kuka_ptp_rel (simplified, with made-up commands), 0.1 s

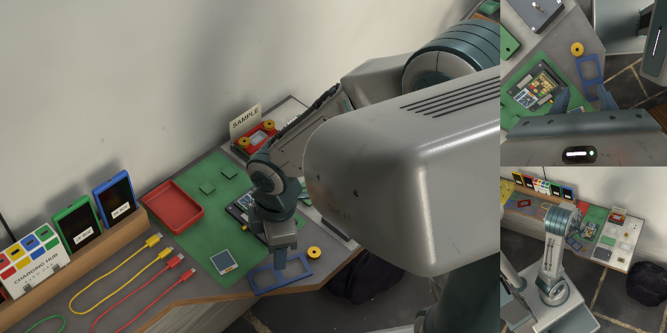R joints -11 15 28 134 -12 33 -44, 336 206 52, -1 1 -100, -100 -2 1, 53. Torso joints 460. Base. Camera -243 313 952, 65 -8 -75, -16 -99 -4

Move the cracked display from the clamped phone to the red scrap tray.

PTP_REL {A1 -1.33, A2 1.90, A3 -2.51, A4 -3.28, A5 0.28, A6 1.06, A7 6.78}
GRIP(44.1)
